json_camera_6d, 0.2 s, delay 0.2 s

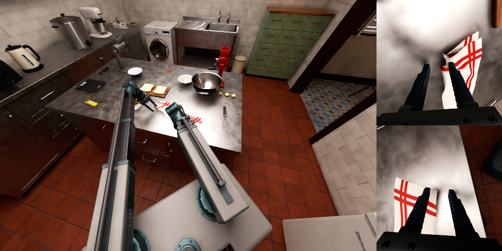R 21 28 837, 41 45 80, -55 82 -18, 36. L -264 -136 968, 41 44 80, 55 -82 17, 36. Camera 703, 0 -63 -78
{"right": {"position": [0.021, 0.028, 0.837], "rotation": [0.730, 0.364, -0.578, -0.549, 0.817, -0.178], "gripper": 0.036}, "left": {"position": [-0.264, -0.136, 0.968], "rotation": [-0.730, -0.371, 0.573, 0.549, -0.819, 0.169], "gripper": 0.036}}

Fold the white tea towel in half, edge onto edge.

{"right": {"position": [-0.001, 0.031, 0.823], "rotation": [0.720, 0.384, -0.579, -0.529, 0.843, -0.099], "gripper": 0.036}, "left": {"position": [-0.286, -0.134, 0.954], "rotation": [-0.719, -0.386, 0.578, 0.525, -0.847, 0.088], "gripper": 0.036}}
